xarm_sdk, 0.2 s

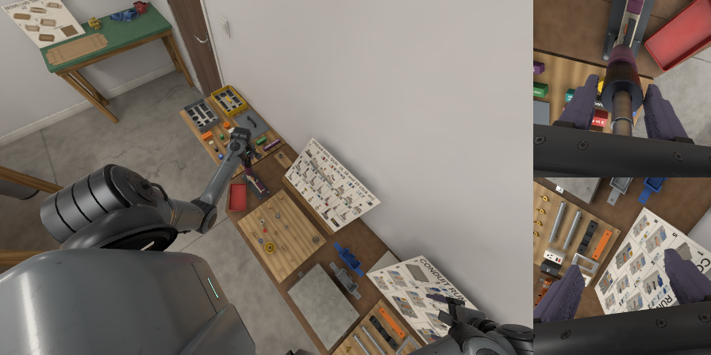R 511 -392 389, 0 0 -100, 74 67 0, 94. L 383 486 228, 0 0 -100, -100 -10 0, 54. Base. Camera 195 48 1053, 24 33 -91, 81 -59 0
right.set_servo_cartesian([510.5, -391.8, 389.2, 179.8, -0.1, 132.2])
right.set_gripper_position(850)
left.set_servo_cartesian([382.9, 486.0, 228.4, 179.8, 0.2, -84.4])
left.set_gripper_position(485)
base.move(0.0, 0.0, 0.0)

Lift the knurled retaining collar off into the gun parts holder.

right.set_servo_cartesian([510.7, -391.6, 389.2, 179.8, -0.1, 132.2])
left.set_servo_cartesian([383.2, 485.8, 228.5, 180.1, 0.0, -111.0])
base.move(-0.1, 0.1, 0.0)
